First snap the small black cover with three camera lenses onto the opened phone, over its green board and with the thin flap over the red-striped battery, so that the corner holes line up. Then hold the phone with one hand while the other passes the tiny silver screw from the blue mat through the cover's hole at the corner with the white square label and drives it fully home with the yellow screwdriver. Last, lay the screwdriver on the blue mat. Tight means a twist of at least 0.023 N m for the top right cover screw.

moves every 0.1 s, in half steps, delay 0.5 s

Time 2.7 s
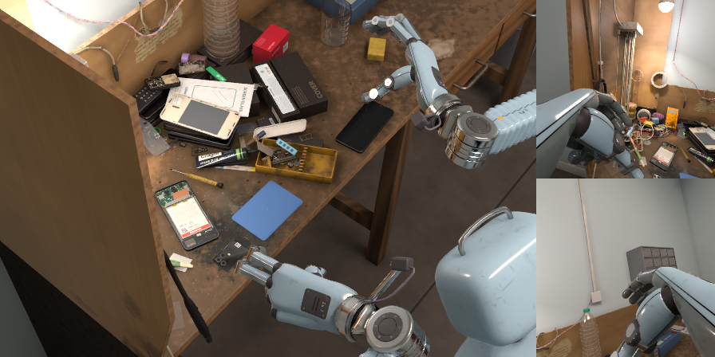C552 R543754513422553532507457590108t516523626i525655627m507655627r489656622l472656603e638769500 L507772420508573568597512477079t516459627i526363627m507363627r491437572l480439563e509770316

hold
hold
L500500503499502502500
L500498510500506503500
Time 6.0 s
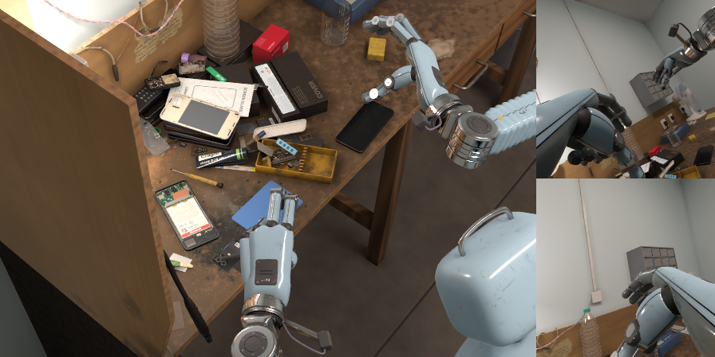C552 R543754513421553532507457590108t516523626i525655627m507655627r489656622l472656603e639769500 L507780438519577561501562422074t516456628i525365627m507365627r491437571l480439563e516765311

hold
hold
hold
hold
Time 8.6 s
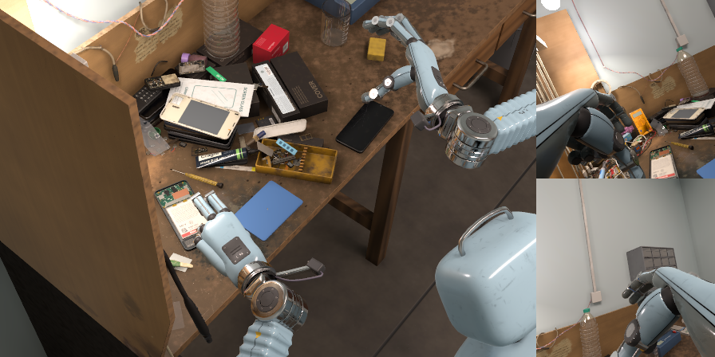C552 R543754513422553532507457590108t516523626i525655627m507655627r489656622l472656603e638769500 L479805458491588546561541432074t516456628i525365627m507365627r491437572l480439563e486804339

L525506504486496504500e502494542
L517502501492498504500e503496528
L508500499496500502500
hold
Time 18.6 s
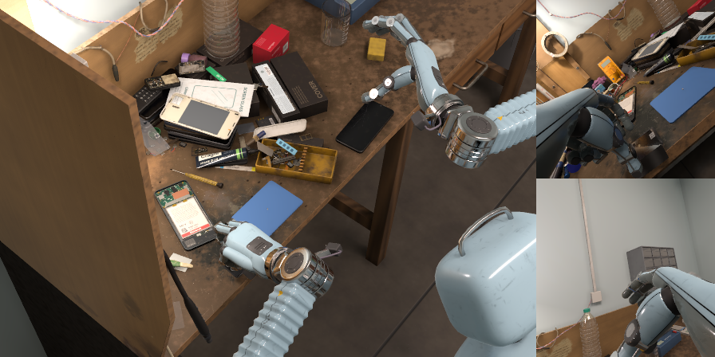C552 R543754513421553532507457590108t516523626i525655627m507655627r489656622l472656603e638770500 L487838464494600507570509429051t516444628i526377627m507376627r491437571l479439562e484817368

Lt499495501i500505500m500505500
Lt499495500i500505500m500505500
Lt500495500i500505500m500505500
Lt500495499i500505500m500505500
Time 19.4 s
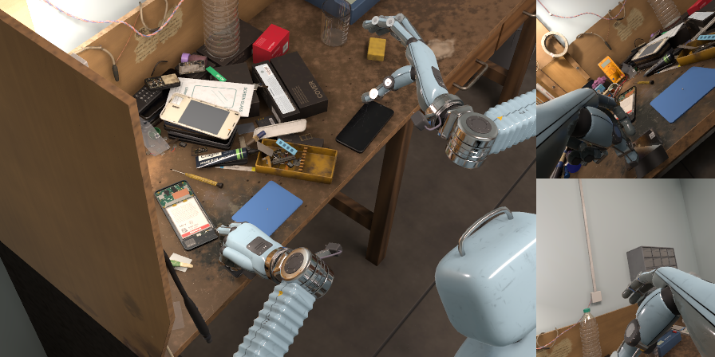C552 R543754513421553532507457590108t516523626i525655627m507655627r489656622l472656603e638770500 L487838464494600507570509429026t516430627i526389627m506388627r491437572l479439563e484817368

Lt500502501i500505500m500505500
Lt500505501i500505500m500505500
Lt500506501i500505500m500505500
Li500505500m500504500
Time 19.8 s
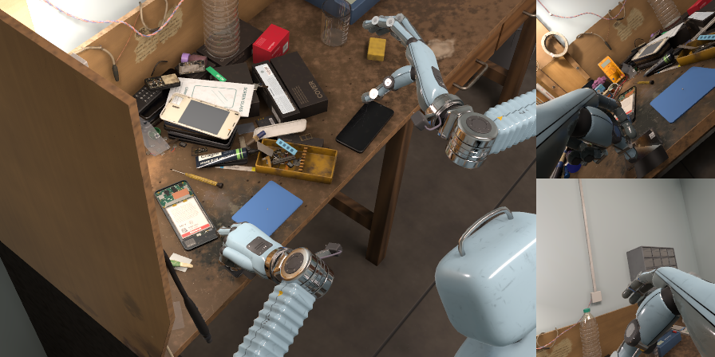C552 R543754513421553532507457590108t516523626i525655627m507655627r489656622l472656603e638770500 L487838464494600507570509429015t516426626i526395627m506394627r491437572l479439563e484817368

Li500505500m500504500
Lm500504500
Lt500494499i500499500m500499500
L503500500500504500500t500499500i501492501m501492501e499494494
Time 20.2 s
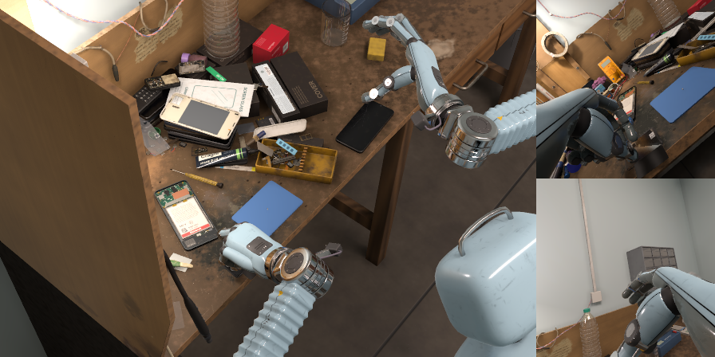C552 R543754513421553532507457590108t516523626i525655627m507655627r489656622l472656603e638770500 L487838464494600507570509429011t516428627i526401627m506400627r491437572l479439563e484817368

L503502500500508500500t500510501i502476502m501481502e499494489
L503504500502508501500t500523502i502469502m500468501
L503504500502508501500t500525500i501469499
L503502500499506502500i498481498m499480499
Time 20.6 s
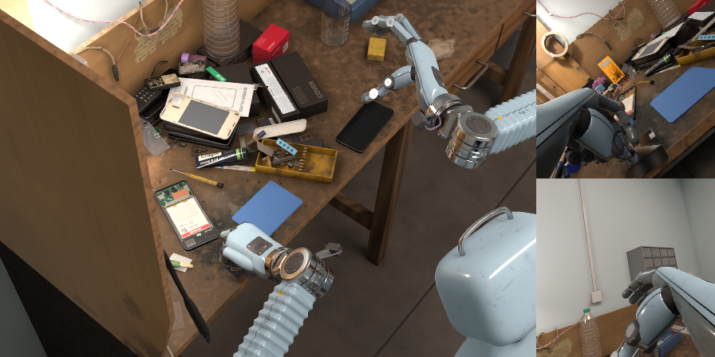C552 R543754513421553532507457590108t516523626i525655627m507655627r489656622l472656603e638770500 L487838464494600507570509429008t516431628i526406627m506405627r491437572l479439563e484817368

Lm500490499
Lt500504499m500495499
hold
hold
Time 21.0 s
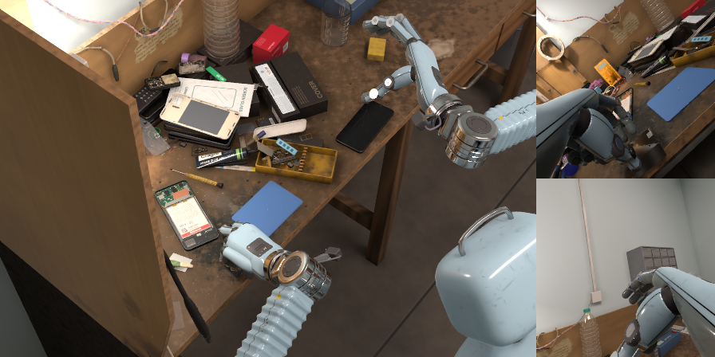C552 R543754513421553532507457590108t516523626i525655627m507655627r489656622l472656603e638769500 L487839465494599508566510425046t516443629i528379630m507380629r491437572l479439563e484817366

L503502500
L503506500
L500514500
L500518500
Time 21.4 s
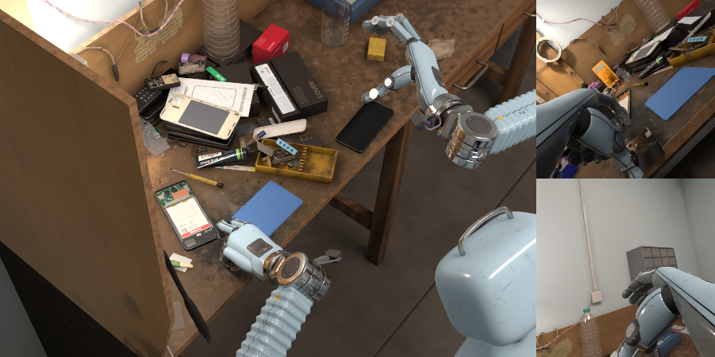C552 R543754513421553532507457590108t516523626i525655627m507655627r489656622l472656603e638769500 L487839464493600507564510424074t516456628i526366628m507366628r491437572l479439563e484817365

L501516498
L501512498
L500510500
L500506500
hold
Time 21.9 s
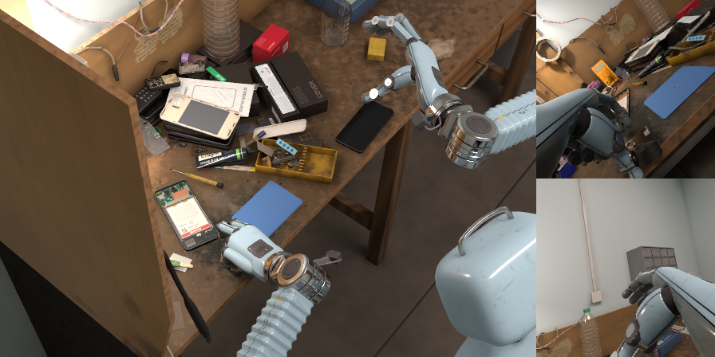C552 R543754513421553532507457590108t516523626i525655627m507655627r489656622l472656603e638769500 L487841465493600507564510424074t516456628i526366628m507366628r491437572l479439563e484818365

hold
Lt500497500i500505500m500505500
hold
Lm500505500
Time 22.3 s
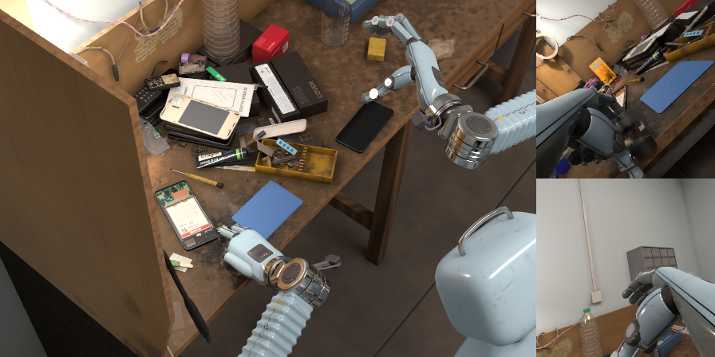C552 R543754513421553532507457590108t516523626i525655627m507655627r489656622l472656603e638769500 L488844465493600507564510424074t516456628i526366628m507366628r491437572l479439563e485820364

Lt500497500i500505500m500505500
Lt500497500i500505500m500505500
Lt500497500i500505500m500505500
Lt500502500i500505500m500501500
Lt500501500i500501500
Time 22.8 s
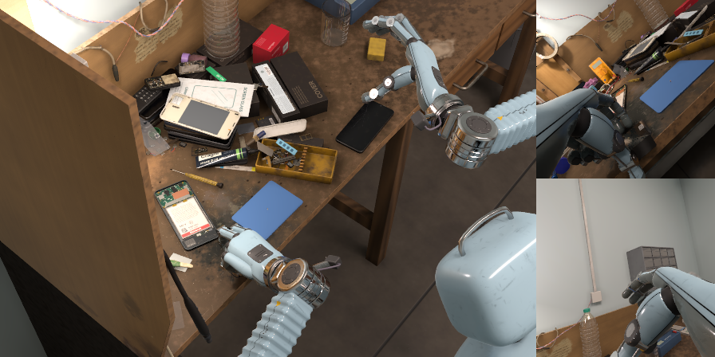C552 R543754513421553532507457590108t516523626i525655627m507655627r489656622l472656603e638769500 L487844465493600507564510424069t516455628i526369627m507369627r491437572l479439563e485820364

Lr500500499l501500499
Lt500499500r500500498l501500498
Lr500500497
Ll501500498
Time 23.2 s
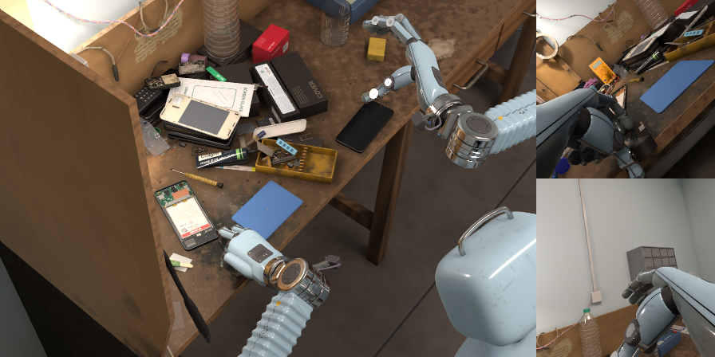C552 R543754513421553532507457590108t516523626i525655627m507655627r489656622l472656603e638769500 L487844465493599507564510424062t516452628i526374627m507373627r491437572l479439563e485820364

hold
hold
hold
Lr499499499
Ll500500499
hold
hold
L500498500
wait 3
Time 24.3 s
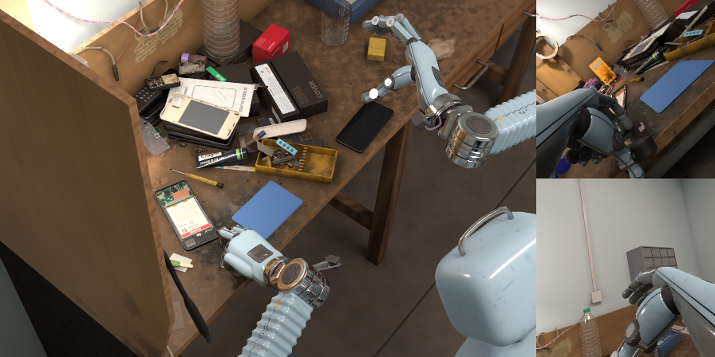C552 R543754513421553532507457590108t516523626i525655627m507655627r489656622l472656603e638769500 L487844464493600507564510424062t516453628i526374627m507374627r490437568l479439559e485820364

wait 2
L501498498
hold
L500496500
L500496500
hold
L501498498
L501496498
L500496500
Lt501499500
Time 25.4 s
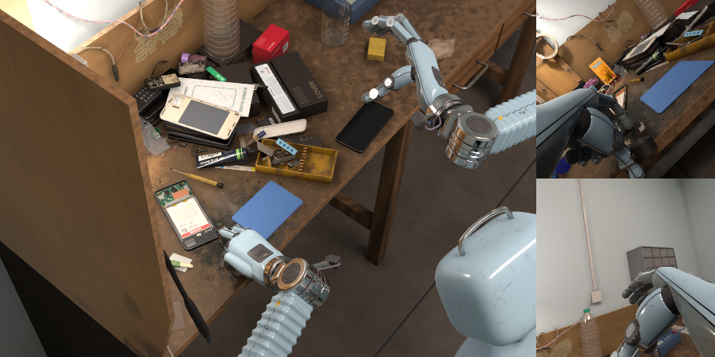C552 R543754513421553532507457590108t516523626i525655627m507655627r489656622l472656603e638769500 L487843464493600507564510424062t516453628i526374627m507374627r490437568l479439559e485820364

L500498500
hold
Lt500499500
L501498498
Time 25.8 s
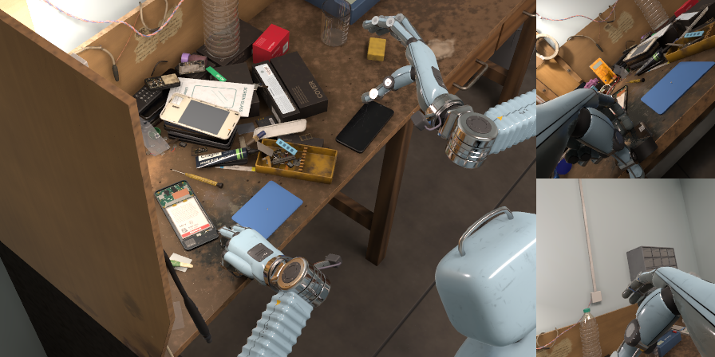C552 R543754513421553532507457590108t516523626i525655627m507655627r489656622l472656603e638769500 L488843464493600507564510424062t516453628i526374627m507374627r490437568l479439559e484819365

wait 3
L500494500
L499486502
L496478502
L493474505
L486472514500504500500
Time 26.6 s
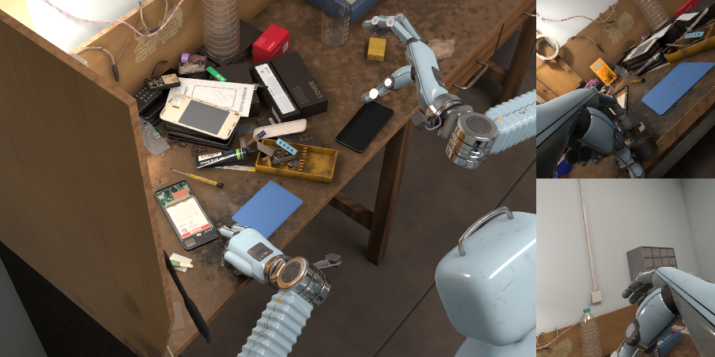C552 R543754513421553532507457590108t516523626i525655627m507655627r489656622l472656603e638769500 L488842464493600507564510424062t516452628i526374627m507374627r490437568l479439559e484819365

L474474526498508499500
L461478536497512497500
L451484545498514496500e499482517
L443492555500516497500
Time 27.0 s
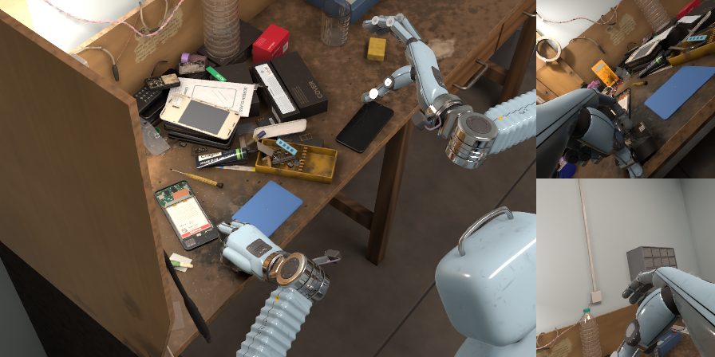C552 R543754513421553532507457590108t516523626i525655627m507655627r489656622l472656603e638769500 L487839465493600507564510424062t516452628i526374627m507374627r490437568l479439559e484818365

L440502559498516499500
L438506561497516497500
L438506561498516499500
L438508558498516499500
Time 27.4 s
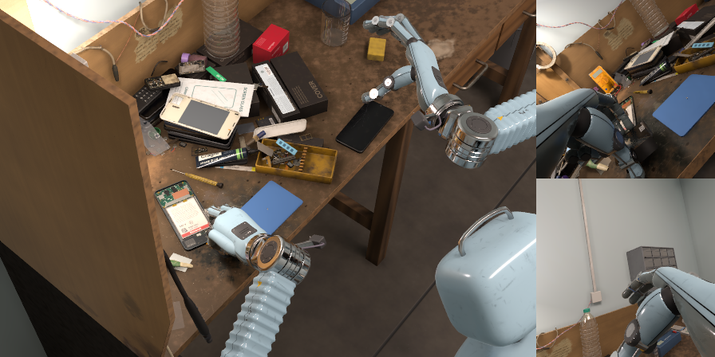C552 R543754513421553532507457590108t516523626i525655627m507655627r489656622l472656603e638769500 L480834471495600505559507420062t516452628i526374627m507374627r490437568l479439559e484815368

L442508556498516499500t499499500
L454506545500512500500
L468504531502508501500m500501500
L483502515
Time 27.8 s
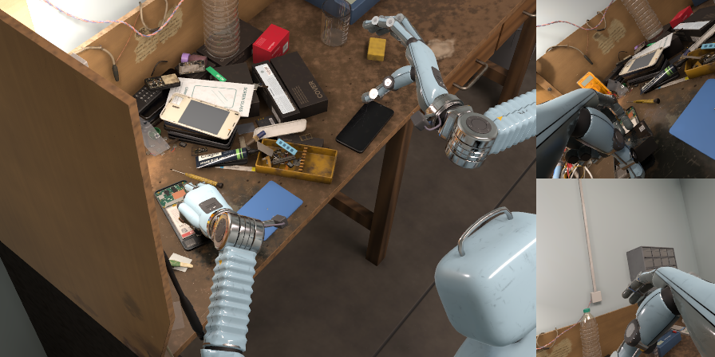C552 R543754513421553532507457590108t516523626i525655627m507655627r489656622l472656603e638770500 L467834485499600502549503413062t516452628i526374627m507374627r490437568l479439559e485812376

hold
hold
hold
Lt501499500
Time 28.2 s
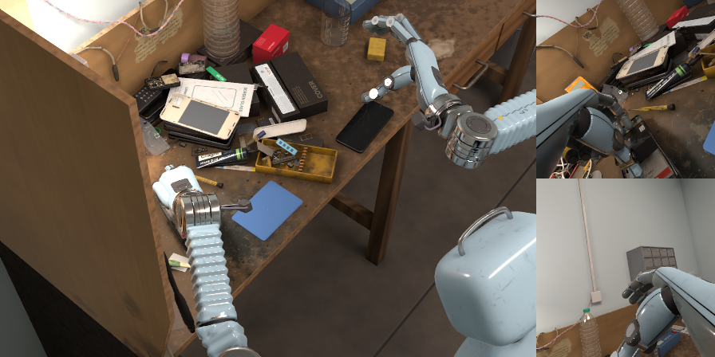C552 R543754513422553532507457590108t516523626i525655627m507655627r489656622l472656603e638770500 L456836495501600500539500408062t516452628i526374627m507374627r490437568l479439559e489810390

hold
hold
hold
L496500505
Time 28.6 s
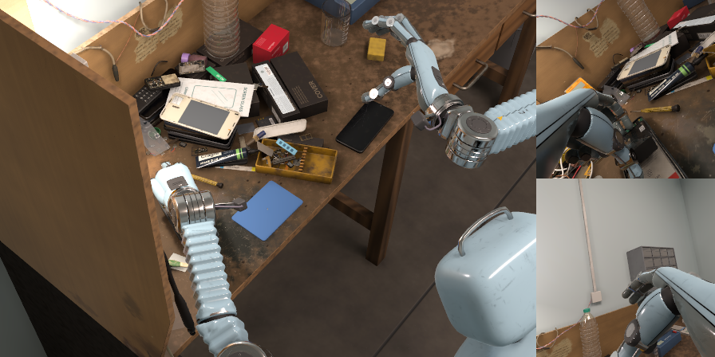C552 R543754513421553532507457590108t516523626i525655627m507655627r489656622l472656603e638770500 L455836497501600501538501407062t516452628i526374627m507374627r490437568l479439559e490810392

L493502512
L489502520
L487504526499500502500
L485506529
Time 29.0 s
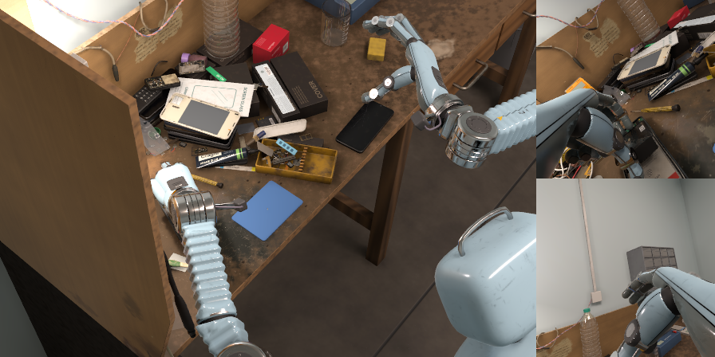C552 R543754513421553532507457590108t516523626i525655627m507655627r489656622l472656603e638770500 L455836497500600501538501408062t516452628i526374627m507374627r490437568l479439559e490810392

L486508527
L489508520
L493508512
L496508505
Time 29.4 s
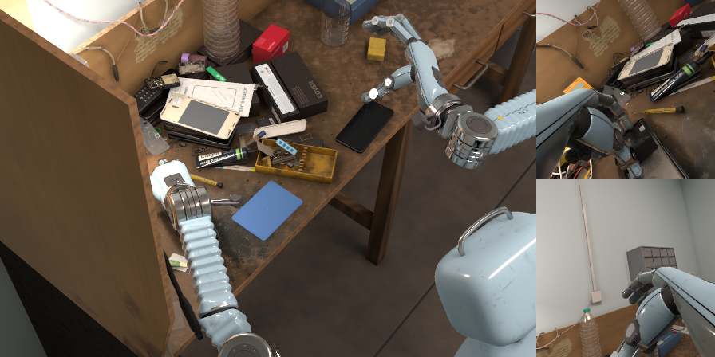C552 R543754513422553532507457590108t516523626i525655627m507655627r489656622l472656603e638770500 L453837500501600501538501407062t516452628i526374627m507374627r490437568l479439559e492809395

L499508502
hold
L500502500
hold
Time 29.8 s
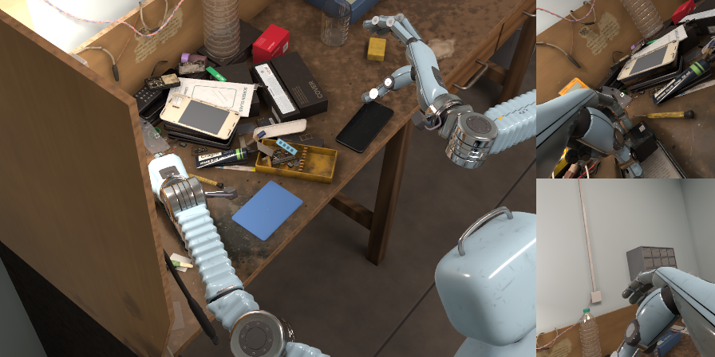C552 R543754513422553532507457590108t516523626i525655627m507655627r489656622l472656603e638770500 L450839505501600500538500407062t516452628i526374627m507374627r490437568l479439559e497807404

hold
hold
hold
hold
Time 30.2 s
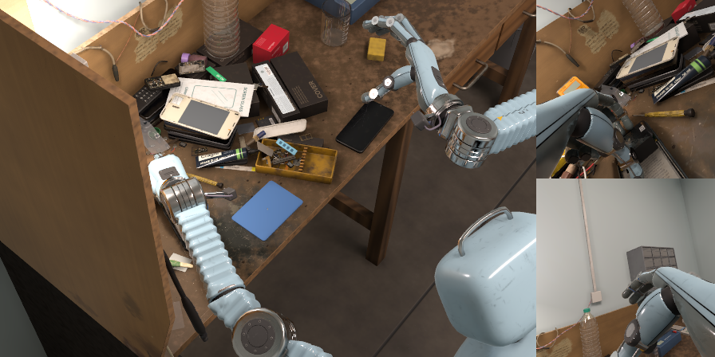C552 R543754513421553532507457590108t516523626i525655627m507655627r489656622l472656603e638770500 L450841506500600501538501407062t516452628i526374627m507374627r490437568l479439559e498807406

hold
hold
hold
hold
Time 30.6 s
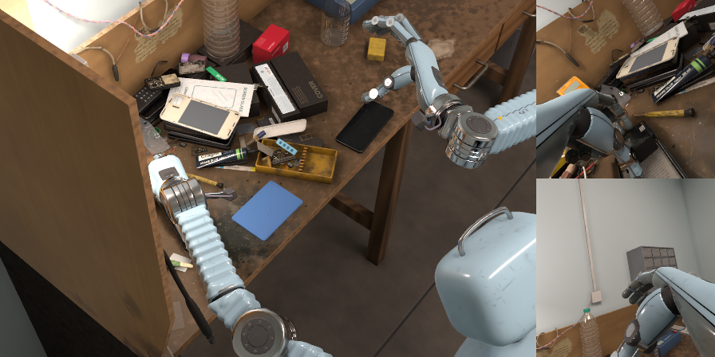C552 R543754513421553532507457590108t516523626i525655627m507655627r489656622l472656603e638770500 L449841506500600501538501407062t516452628i526374627m507374627r490437568l479439559e498807405

L500500500
L500500497
L501500498
L500502497
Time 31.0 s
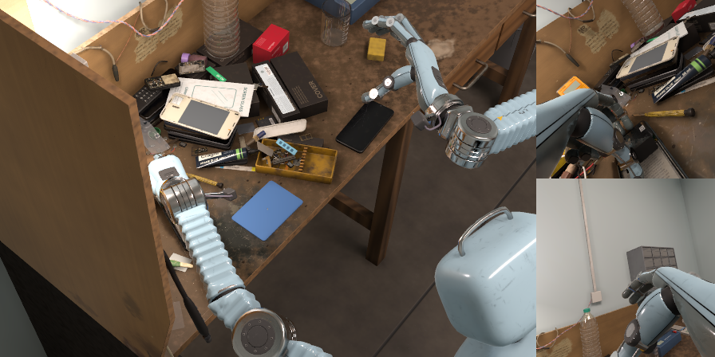C552 R543754513421553532507457590108t516523626i525655627m507655627r489656622l472656603e638770500 L449841506500600501538501407062t516452628i526374627m507374627r490437568l479439559e498807405

hold
hold
hold
Lt499500500i500499500m500499500r500500501l501500501
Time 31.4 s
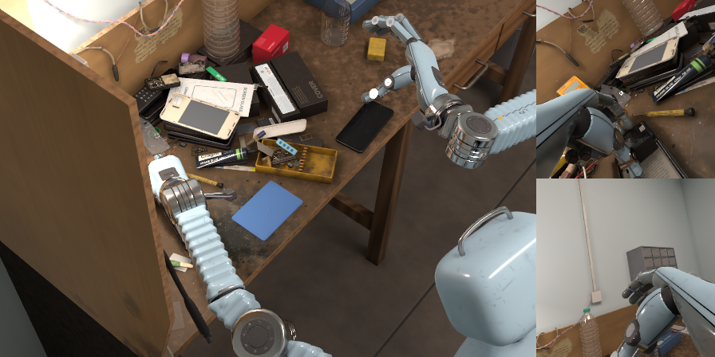C552 R543754513421553532507457590108t516523626i525655627m507655627r489656622l472656603e638770500 L449841505500600501538501408062t516452628i526374627m507374627r490437568l479439559e498807405

Lt500501500i500497500m500497500r500500502l501500502
Li500495500m500495500r500500503
Ll501500502
Lt500501500
Lr500500501
hold
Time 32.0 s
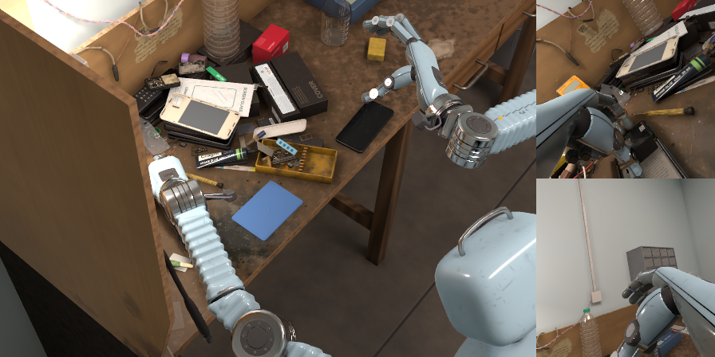C552 R543754513421553532507457590108t516523626i525655627m507655627r489656622l472656603e638770500 L449841505500600501538501407062t516452628i526374627m507373627r490437569l479439560e497808405

hold
L500496500
L501494498
L503494497
L501494496
L502496494
L503496493
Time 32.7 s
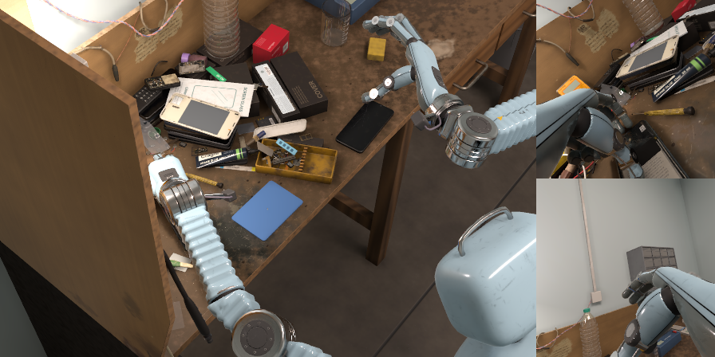C552 R543754513421553532507457590108t516523626i525655627m507655627r489656622l472656603e638770500 L449841505500600501538500407068t516453628i526369627m507369627r491437572l479439562e497808405

L503500493
L504502495
L501504498
L500504500
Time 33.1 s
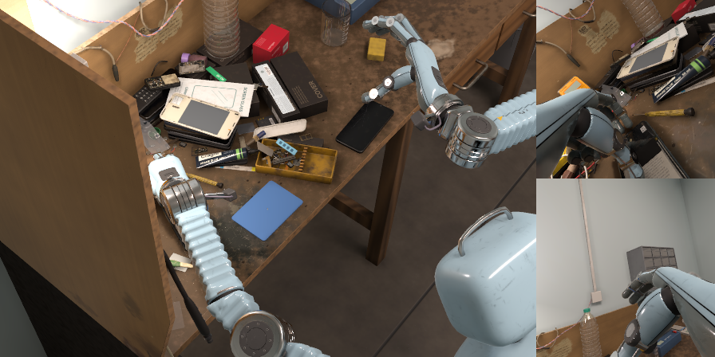C552 R543754513421553532507457590108t516523626i525655627m507655627r489656622l472656603e638770500 L450840505500600501538501407068t516453628i526369627m507369627r491437572l479439562e497807405

hold
L501502498
hold
hold
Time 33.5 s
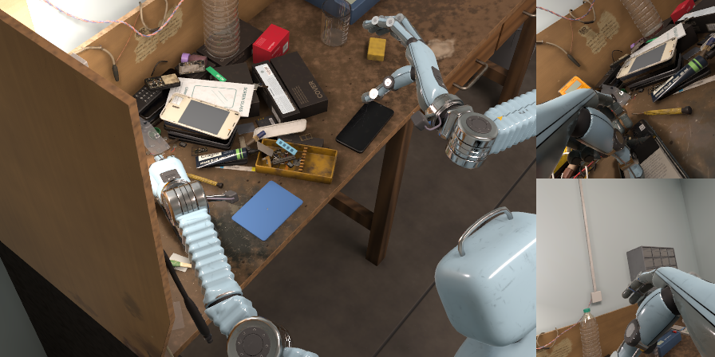C552 R543754513421553532507457590108t516523626i525655627m507655627r489656622l472656603e638770500 L450840504500600501538501407068t516453628i526369627m507369627r491437572l479439562e496808402

hold
hold
hold
hold
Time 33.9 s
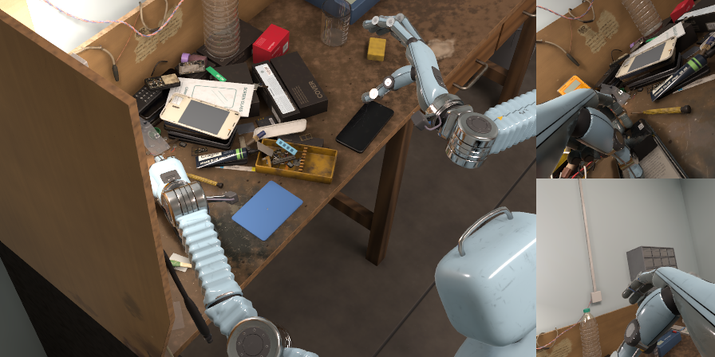C552 R543754513421553532507457590108t516523626i525655627m507655627r489656622l472656603e638770500 L450841504500600501538501407068t516453628i526369627m507369627r491437572l479439562e496809402

hold
L501502498
hold
L501502496i499500500
hold
hold
L503502497
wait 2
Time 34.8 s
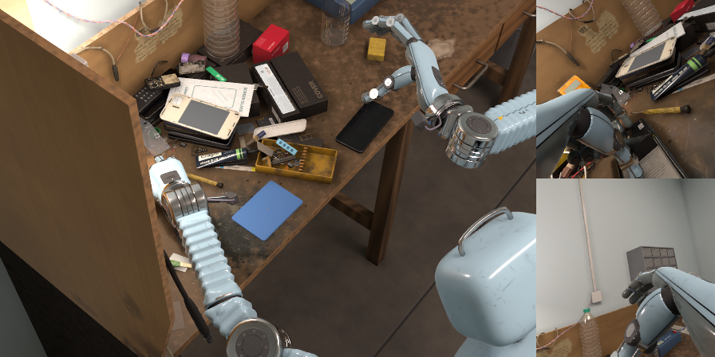C552 R543754513421553532507457590108t516523626i525655627m507655627r489656622l472656603e638770500 L450841504500600501538501408068t516453628i526369627m507368627r491437572l479439562e495809402

Li501500501
hold
L500500500
L500498500
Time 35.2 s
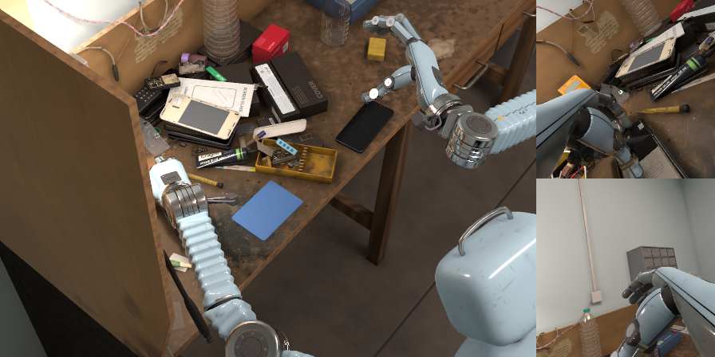C552 R543754513421553532507457590108t516523626i525655627m507655627r489656622l472656603e638770500 L451841503500600501538501408068t516453628i525369627m507368627r491437572l479439562e495810401

L501496498498500499500
L505492494496498499500
L506490489493498499500i500501500
L508490486490498497500i500500499
L510494485489496494500
L507500488493498497500
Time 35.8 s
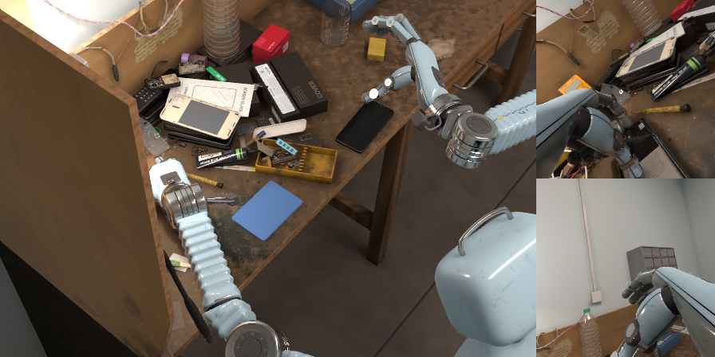C552 R543754513421553532507457590108t516523626i525655627m507655627r489656622l472656603e638770500 L450841503500600501538501408068t516453628i526369628m507369627r491437572l479439562e495809401

L503504493496500499500
L503504497
L501504498
hold
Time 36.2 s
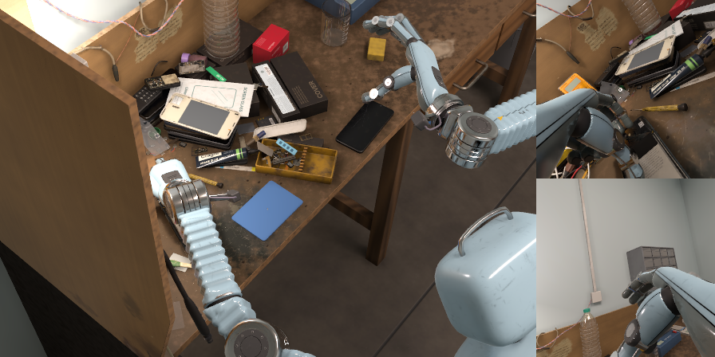C552 R543754513421553532507457590108t516523626i525655627m507655627r489656622l472656603e638770500 L452840501501600496539496408068t516453628i526369628m507369627r491437572l479439562e495807401

hold
hold
L501502498
L501504498
